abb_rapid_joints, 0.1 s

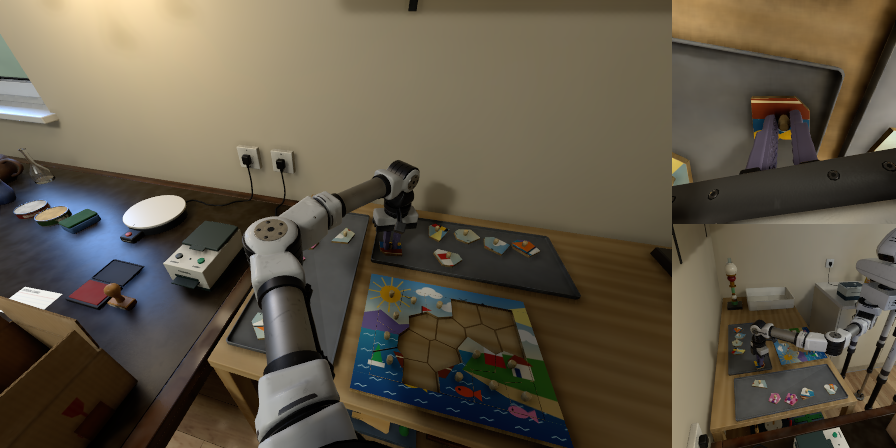R joints -34 92 90 76 89 90 120, 849 -39 26, 0 0 -100, -32 95 0, 15. Torso joints 557. Base. Camera 255 15 560, 77 14 -62, 18 -98 0
MoveAbsJ [-34.5,91.5,90.2,76.3,88.5,90.1,119.7], vmax, fine, tool0;
g_MoveTo 14.9;
Set_torso [557.0];
Set_base [0.0,0.0,0.0];

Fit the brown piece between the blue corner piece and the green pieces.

g_MoveTo 0.1;
Set_base [-0.1,-0.1,0.0];
